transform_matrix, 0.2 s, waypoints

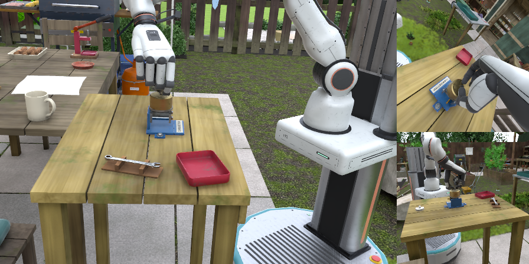R 606 -174 109, 0 0 -100, 18 98 0, 3, tips 24 49 155, 26 84 157, 9 62 102, -14 57 87, -31 57 78. Base. Camera 1139 784 477, -53 -75 -40, -83 55 6
matrix: -0.984 0.177 -0.002 0.606 0.177 0.984 0.003 -0.174 0.003 0.002 -1.000 0.109; gripper: 0.003; thumb: 0.024 0.049 0.155; index: 0.026 0.084 0.157; middle: 0.009 0.062 0.102; ring: -0.014 0.057 0.087; little: -0.031 0.057 0.078
base: 0.000 0.000 0.000

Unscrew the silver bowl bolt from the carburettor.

matrix: -0.856 0.518 -0.002 0.605 0.518 0.856 0.004 -0.176 0.004 0.002 -1.000 0.110; gripper: 0.002; middle: 0.008 0.062 0.105; ring: -0.014 0.058 0.092; little: -0.030 0.054 0.082
